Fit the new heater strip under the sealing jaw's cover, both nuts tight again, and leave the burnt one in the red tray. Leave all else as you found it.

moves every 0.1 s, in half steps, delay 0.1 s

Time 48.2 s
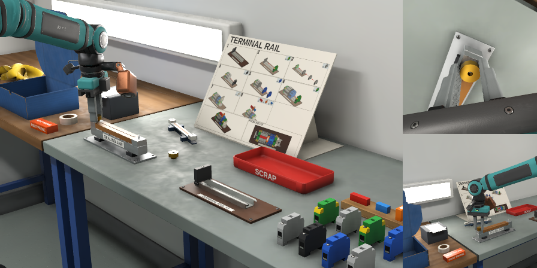C519 R423645710500600500517500599025

R500496500500346500500
R500496500500346500500
R500496500500346500500
R500496502502346500500
R500496502502346500500
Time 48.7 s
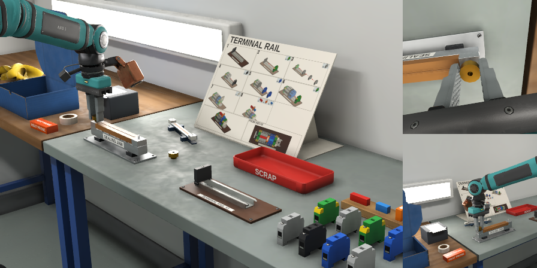C519 R423645710500600500424500564025

R500496502502346500500
R498496502502346500500
R498496504502346500500
R496496504502346500500
R496496504502344500500
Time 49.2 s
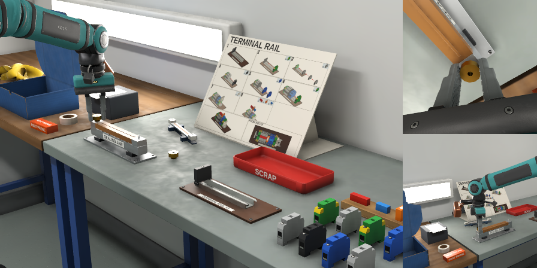C519 R424645709500600500406500467025

R496496502502344500500
R494496502502344500500
R494496502500346500500
R494496502500346500500
R494496500500346502500
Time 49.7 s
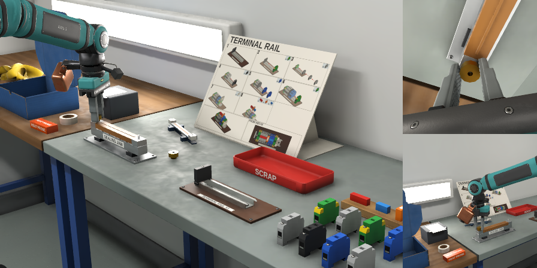C519 R424645710501600500482500402025

R492496501500346502500
R492496499500350502500
R492496499500370502500
R494496498500398500500
R494496496500436500500
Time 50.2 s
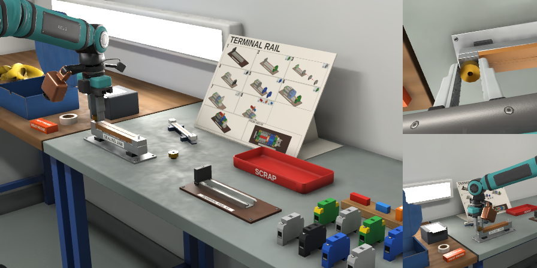C519 R424645710500600501572500431025

hold
hold
hold
hold
hold
R498498498500500500500
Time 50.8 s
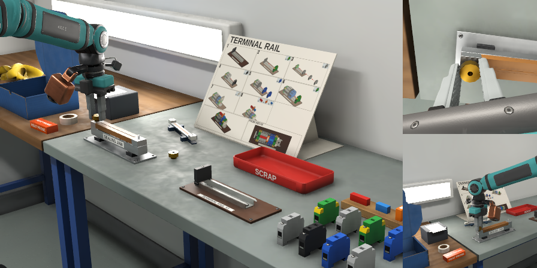C519 R424645710501600501585500447025

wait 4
R500498498
hold
hold
R500498498500500500511
hold
hold
hold
R498498498500510500500
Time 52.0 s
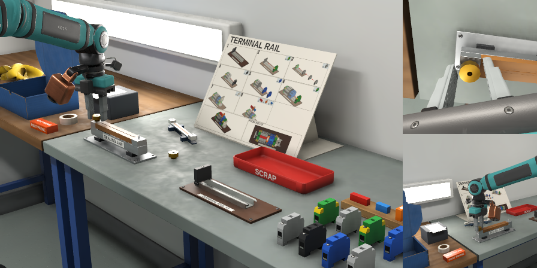C519 R424645710500600501585500448036

R496496498498548502500
R494496496498588502500
R496496496500624502500
R496498498500642500500
R498498498500650500500
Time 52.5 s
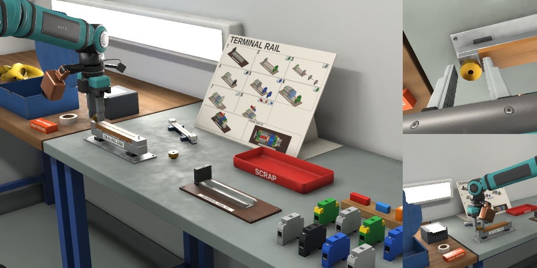C519 R423644710500600500553500415036

R498498498500652500500
R500498498500654500500
R500496498502654500500
R500498498502654500500
R500498498502654500500
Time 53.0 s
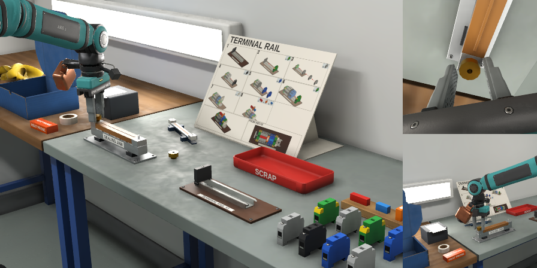C519 R423644710500600500454500411036

R500498498500654500500
R500498498500654500500
R498498498500654500500
R498498498500654500500
R498496498500654500500
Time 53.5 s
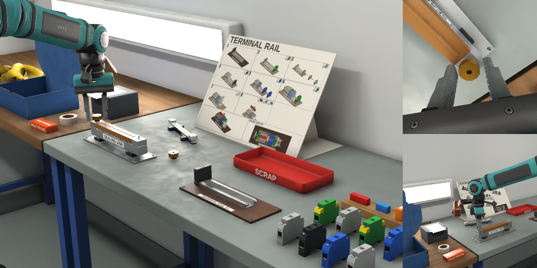C519 R423645710500600500400500495036

R500496498500654500500
R500498498500654498500
R500498498500654498500
R498498500500654500500
R498498500500654500500
